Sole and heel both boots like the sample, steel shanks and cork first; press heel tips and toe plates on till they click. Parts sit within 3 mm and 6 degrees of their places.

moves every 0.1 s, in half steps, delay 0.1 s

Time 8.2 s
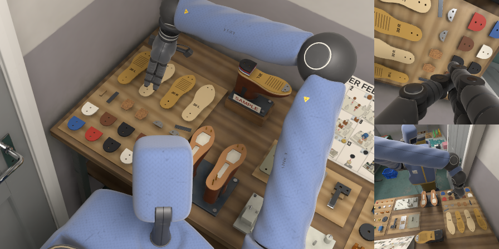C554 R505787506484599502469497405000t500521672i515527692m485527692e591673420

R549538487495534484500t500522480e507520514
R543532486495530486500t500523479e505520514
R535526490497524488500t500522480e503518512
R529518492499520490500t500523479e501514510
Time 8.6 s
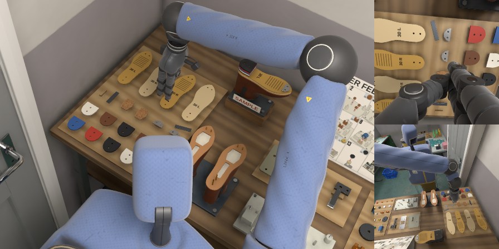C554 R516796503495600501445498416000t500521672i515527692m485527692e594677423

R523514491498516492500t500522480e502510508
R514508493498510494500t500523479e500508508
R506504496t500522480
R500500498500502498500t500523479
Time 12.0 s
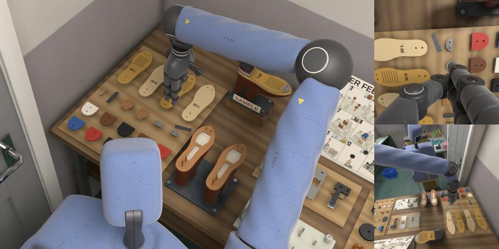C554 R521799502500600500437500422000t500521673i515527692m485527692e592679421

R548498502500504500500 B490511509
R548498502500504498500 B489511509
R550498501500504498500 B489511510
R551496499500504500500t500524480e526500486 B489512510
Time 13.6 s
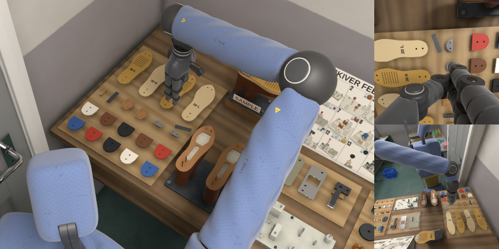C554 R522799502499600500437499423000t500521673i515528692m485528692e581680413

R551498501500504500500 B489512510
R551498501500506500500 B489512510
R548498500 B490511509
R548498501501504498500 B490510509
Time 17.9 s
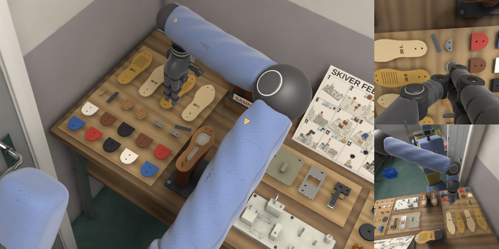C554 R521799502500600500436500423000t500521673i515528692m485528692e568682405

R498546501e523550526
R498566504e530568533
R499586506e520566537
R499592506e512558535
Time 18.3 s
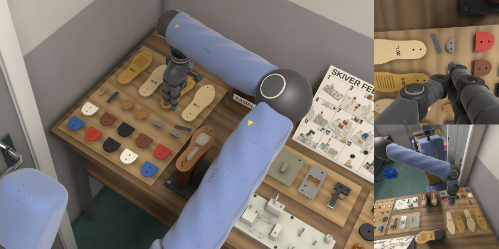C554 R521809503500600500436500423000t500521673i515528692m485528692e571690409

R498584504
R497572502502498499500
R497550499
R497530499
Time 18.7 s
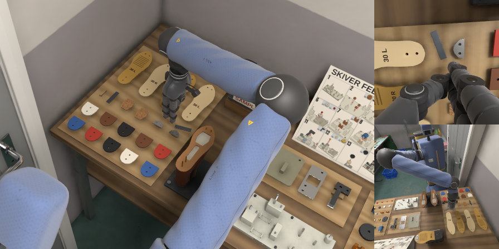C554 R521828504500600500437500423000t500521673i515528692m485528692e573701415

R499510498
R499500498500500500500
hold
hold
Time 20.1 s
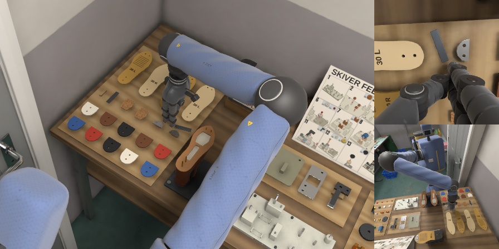C554 R521832504500600500437500422000t500521673i515528692m485528692e574704417

R497508499
R497508499
R497506499
R497506499
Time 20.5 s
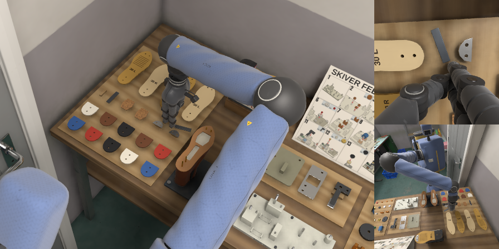C554 R521835505500600500437500422000t500521673i515528692m485528692e574705418

R498508497
R498506497
Rt500523479
R497498499t500523480
Rt500523479
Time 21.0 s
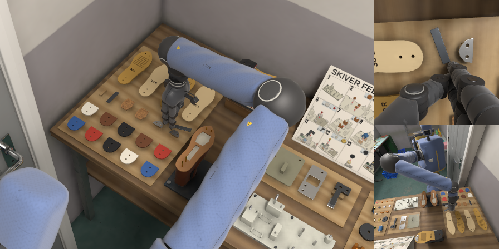C554 R520836505500600500437500422000t500521673i515528692m485528692e574706418

Rt500522480
Rt500523479
Rt500522480
Rt500523479
Rt500522480
R499496498t500523479
R502496499t500522479
R506496499
R511496498
R512496500t500523479
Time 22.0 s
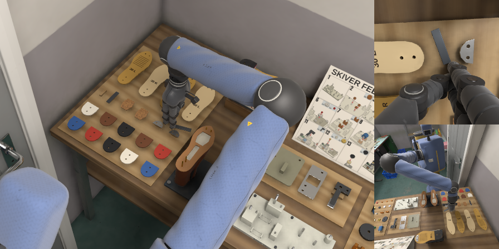C554 R521836505500600500437500422000t500521672i515528692m485528692e574706418

R512498500t500522480
R512498500t500523479
R510498501t500522480
R511498503t500523479e512516500
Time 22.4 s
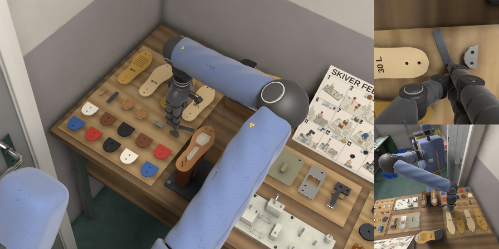C554 R524836505500600500437500422000t500521672i515528692m485527692e576706417

R511498503t500522480e515526502
R511498503t500523479e515526502
R512498504t500522480e511520503
R510498505t500523479
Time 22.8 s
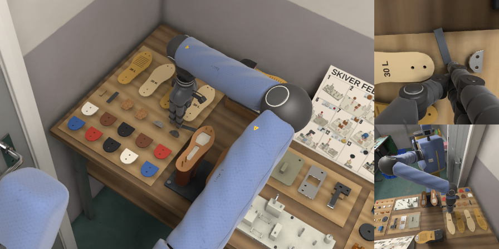C554 R528836506500600500437500423000t500521672i515528692m485528692e579710416

R509498504t500522480
R509496504t500523479
R512496504t500522480
R511498507t500523479
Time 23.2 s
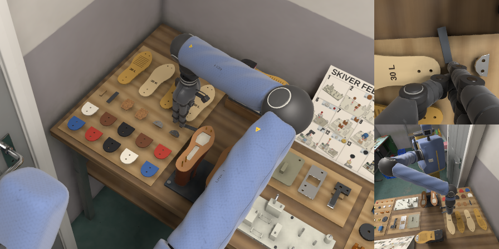C554 R530836507500600500437500422000t500521672i515528692m485528692e580711416

R508496505t500522480
R501492502t500523479
R502484492500498500500t500522480
R507474481500494500500t500523479
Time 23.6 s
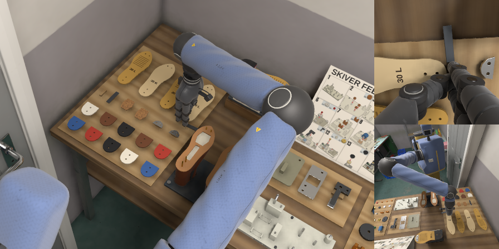C554 R532835508500600500437500422000t500521672i515528692m485527692e580711416

R516468469500492500500t500522480
R524466459500490500500t500523479
R525472461500492500500t500522480
R519484470500494500500t500523479
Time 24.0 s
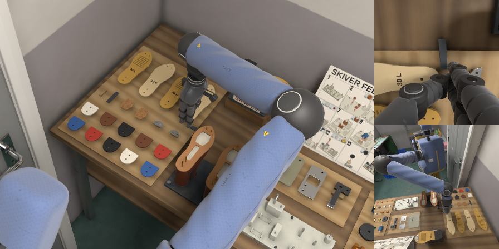C554 R536830502500600500441500419000t500521672i515528692m485527692e584706410

R510494482t500523480
hold
hold
hold
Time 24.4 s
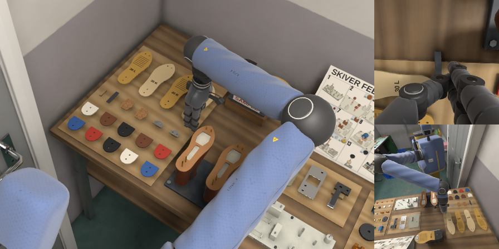C554 R539828498500600500444500417000t500521672i515528692m485527692e588705406

R499496498
hold
hold
R499496498
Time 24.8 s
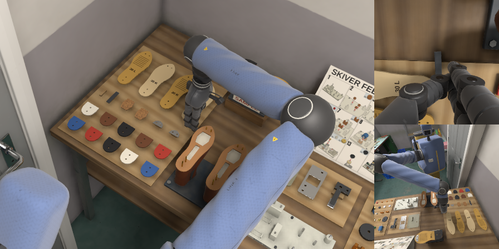C554 R539828498500600500444500417000t500521672i515528692m485528692e588705406

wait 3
Rt500514487i500494499m500494499
Rt500493500i500514500m500514500
Rt500451512i500541496m500541496
Rt500413509i500558491m500558491
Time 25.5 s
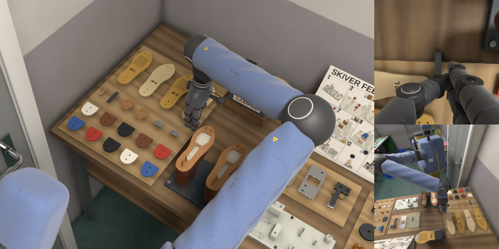C554 R539828498500600500444500417000t500515673i515530692m485530692e588705406

Rt500403499i500553488m500553488
Rt500429489i500531490m500531490
Rt500465490i500517492m500517492
Rt500488496
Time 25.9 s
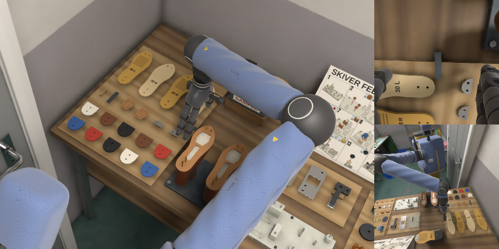C554 R539828498500600500444500417147t500412677i515581684m485581684e588705406

Ri500510496m500510496
Rt500500501
Rt500501501i500506497m500506497
Rt500510501i500497498m500497498
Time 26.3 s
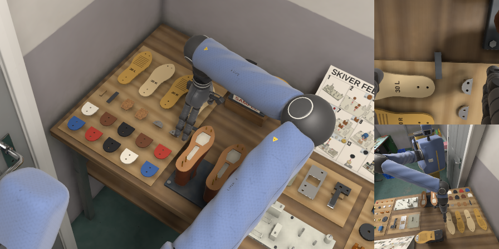C554 R539828498500600500444500417152t500406675i515590680m485590680e588705406

R497498499500498500500t500514501i500489499m500489499
Rt500513500m500491497
R499500498t500510500i500496497m500496497
Rt500508500i500494498m500493498
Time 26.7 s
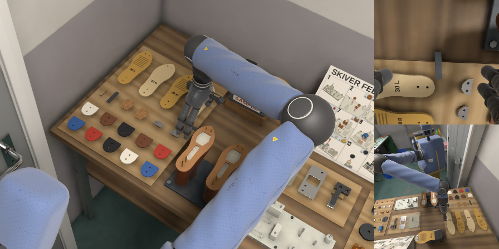C554 R539828498500600500444500417135t500421676i515579680m485579679e588705406

R498502497500498500500t500506500i500492498m500490499
R498502497t500506500i500490499m500489499
R498504497502496499500t500506500i500489500m500489500e498502504
R499504498t500506500i500487500m500488500
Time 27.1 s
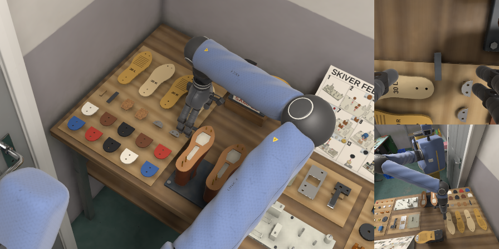C554 R539829497500600500445500416116t500430676i515569678m485568678e588706406

R498502497500498500500t500506500i500487500m500487500
R500504496500496500500t500507500i500488500m500488500
R501504497t500508500i500488500m500488499
R498504497500498500500t500508500i500488495m500488494
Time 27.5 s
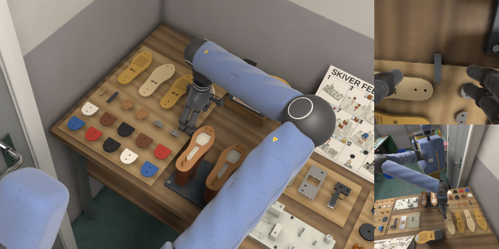C554 R540831497500600500448500415093t500437676i515554678m485553678e588705406

R498502497499498498500t500509500i500488490m500488488
R498502497499496498500t500509500i500487483m500487484
R498502497500496500500t500510497i500489487m500489488
R498504497t500512490i500489492m500489494
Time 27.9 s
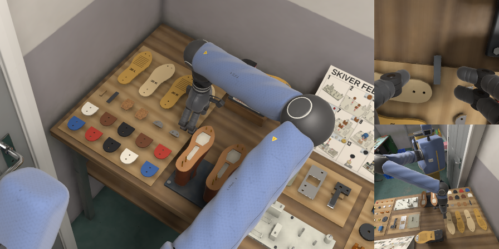C554 R540832497500600500450500413061t500450676i515534662m485533662e588706406

R501504497500498500500t500512486i500490498m500490499
R499504498500496500500t500512486i500488500m500489500
R498504497t500510491i500495500m500495500
R498504497500498500500t500508496i500495500m500496500
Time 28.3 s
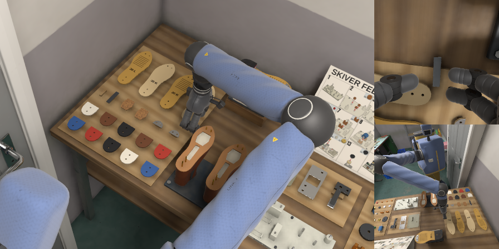C554 R540833496500600500452500412036t500465661i515523660m485523661e589707406

R498502497500496500500t500506499
R498502497t500505500
Rt500507500
R499500498502498499500t500505499i500498499m500497499
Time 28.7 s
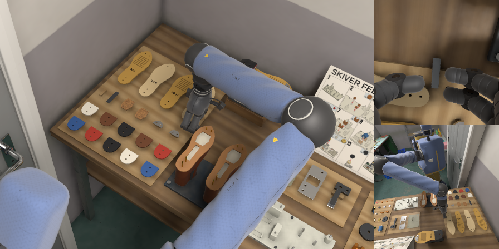C554 R540835496500600500453500412025t500473658i515520660m485521660e589707406

R497500499t500501500i500499500m500499500
Rt500502499i500498499m500498499e508520505
Rt500508497i500494497m500494497
Rt500502500i500501500m500501500
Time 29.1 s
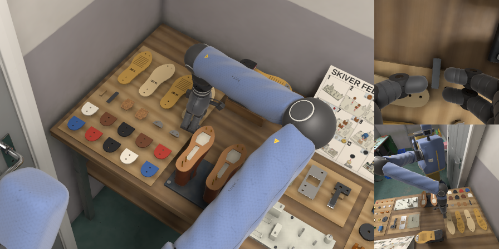C554 R540835496500600501454501411019t500477658i515519659m485519660e590708406

hold
Rt500498502
hold
hold
hold
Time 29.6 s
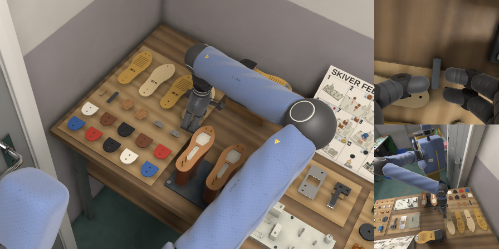C554 R540835496500600500454500411019t500479659i515520660m485520660e590709406

R498498497
hold
R497498499
hold
hold
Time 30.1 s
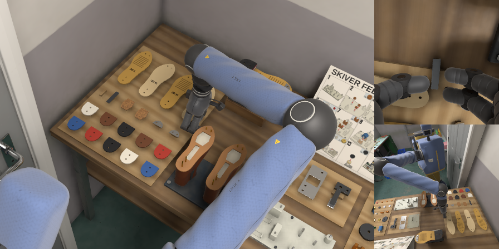C554 R540835496500600500454500411019t500479659i515520660m485520660e590709406

R499500498
R499506498
R497516499
R497524499
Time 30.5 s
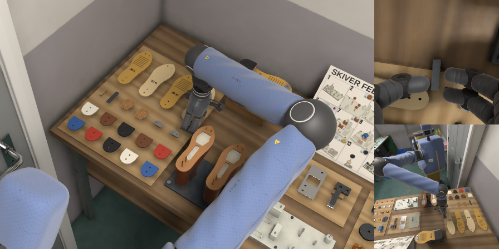C554 R540837496500600500454500411019t500479659i515520660m485520660e590710406

R497526499499502498500
R497524499
R497516499
R499506498
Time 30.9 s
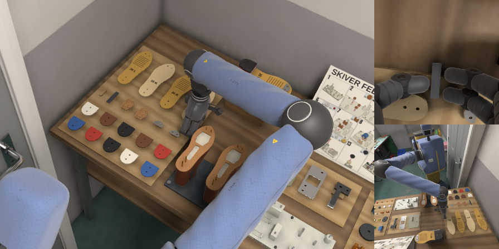C554 R540843496501600500453500412019t500479659i515520660m485520660e590713409

R498500497
hold
R497498499
hold
Rt500503500i500499500m500499500
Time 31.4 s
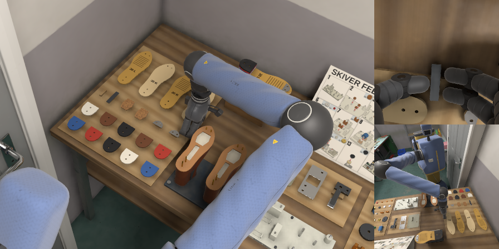C554 R540844496501600500453500412019t500479659i515520660m485520660e590714409

Rt500506500i500496500m500495500
hold
Rt500504500i500496500m500495500
Rt500503500i500496500m500495500
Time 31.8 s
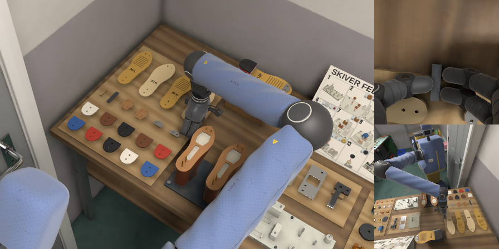C554 R540844496501600500453500412010t500484659i515516660m485516660e590714409

Rt500503500i500496500m500495500
Rt500498500i500496501m500500499
Rt500500499i500499500m500499499
Rt500503497i500498498m500497498
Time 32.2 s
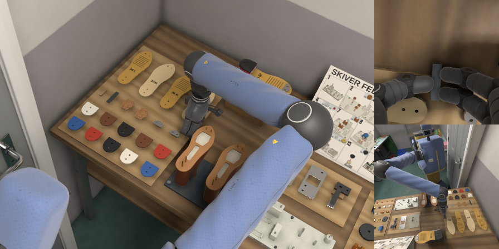C554 R540843496501600500453500412007t500484659i515513661m485514660e590714409

Rt500506496i500497497m500495498
hold
Rt500506497
R497494499i500496498
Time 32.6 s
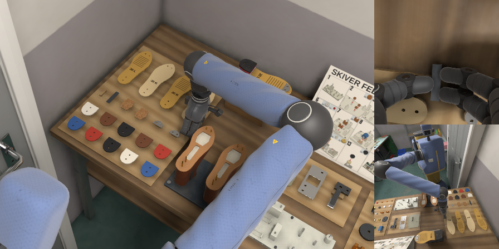C554 R540844496501600500453500412007t500484659i515514660m485514660e590714409

R499490498
R499486498
R497488499
hold
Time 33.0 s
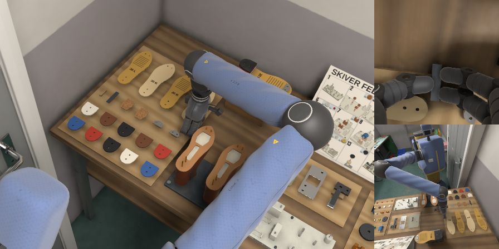C554 R540842496501600500453500412007t500484659i515514660m485514660e590714408

hold
hold
R498488497
R496478493
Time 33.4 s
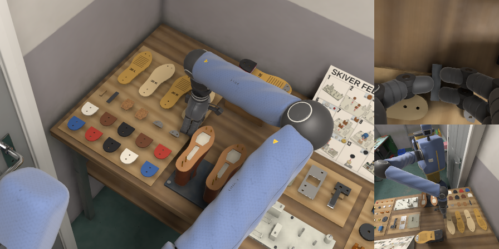C554 R540841496501600500453500412007t500484659i515514660m485514660e590713408

R493468488500502500500e499484491
R490462485500508500500e500480488
R488454481500514500500
R486450478500520500500
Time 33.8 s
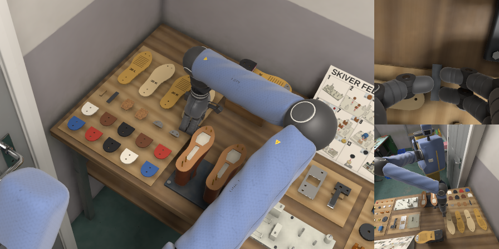C554 R538833493501600500448500415007t500484659i515514660m485514660e591708405

R485452476500526500500
R487456475500532500500
R487462475500536500500
R487466475498538501500
